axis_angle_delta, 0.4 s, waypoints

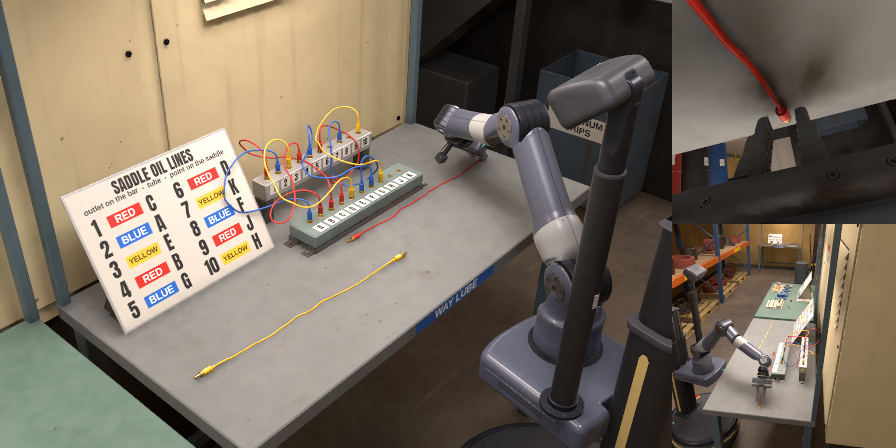R 650 -294 886, 13 -69 -71, 98 20 -1, 24. Base. Camera -729 1206 1937, 68 -49 -54, -59 -81 0

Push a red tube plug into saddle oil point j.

position: 0.2 -1.2 -1.2; rotation: -0.51 -0.69 -0.51 0.2
base: 0.0 0.0 0.0
